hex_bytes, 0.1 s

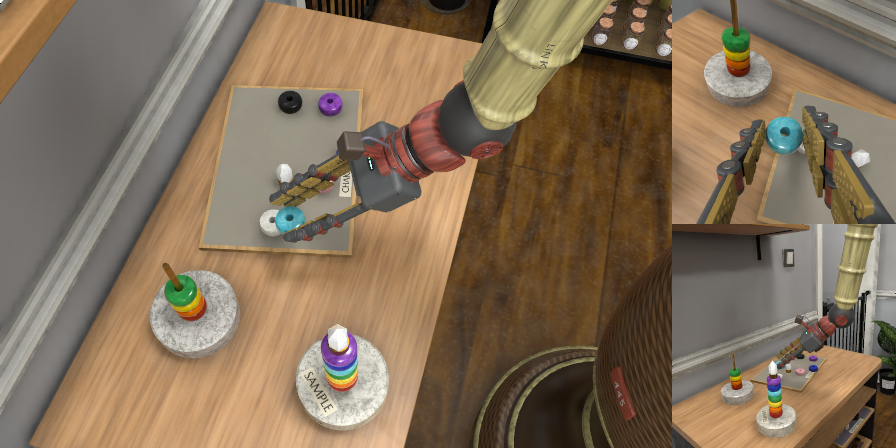R -81 710 419, -76 65 -3, -20 -19 96, 39. Camera 830, -3 87 49, 100 4 0

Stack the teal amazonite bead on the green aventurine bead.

9317D582183B80A7C9C45
